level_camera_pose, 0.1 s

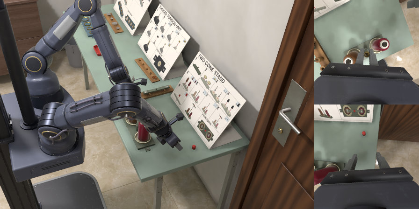R 122 1179 1044, 42 87 28, 55 1 -84, 59. L -46 1154 1224, 39 92 -5, -12 0 -99, 15. Base. Camera 1302, 2 67 74, 100 -4 0
R531795511542587528555501416059 L489789556539592495488500401015 B500500500

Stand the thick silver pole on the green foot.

R530795511 L489789556539592495488500401027
